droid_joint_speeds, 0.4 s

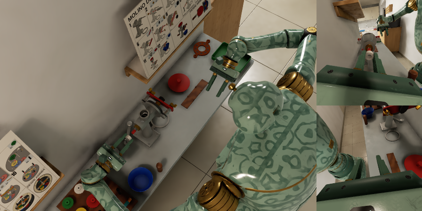R joints 39 76 -41 128 -82 64 -75, 369 -185 934, 0 79 -62, 100 0 0, 41. L joints 45 44 -33 75 -66 95 -140, 520 204 949, -2 -100 1, -93 2 -35, 22. Torso joints 270. Base. Camera -8 537 2315, 33 -34 -88, -79 -61 -7

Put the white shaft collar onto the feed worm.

[0.00, 0.00, 0.00, 0.00, 0.00, 0.00, 0.00, 0.63, -0.01, -0.01, 0.00, 0.03, 0.00, -0.04, 0.03, 1.00, 0.000, 0.000, 0.000, 0.000]
